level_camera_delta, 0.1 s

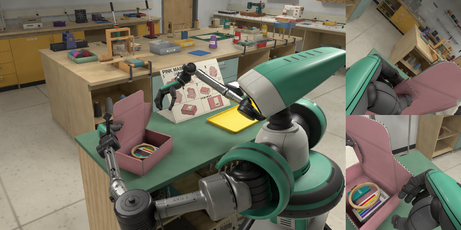R -34 562 1273, -8 82 -57, -99 0 14, 31, tips 15 24 124, 21 70 125, 4 70 125, -13 70 122, -28 72 109. L -221 555 1085, 45 16 88, 89 -8 -44, 3, tips 15 -35 123, 18 -51 124, 5 -53 125, -12 -57 120, -28 -66 109. Base. Camera 734, 0 43 90, 100 0 0

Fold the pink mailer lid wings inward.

R494500514489517504501t500500500i500500500m500500500r500500500l500500500 L500509501498500499497t499472487i502516492m499511495r500500500l501502500 B500500500
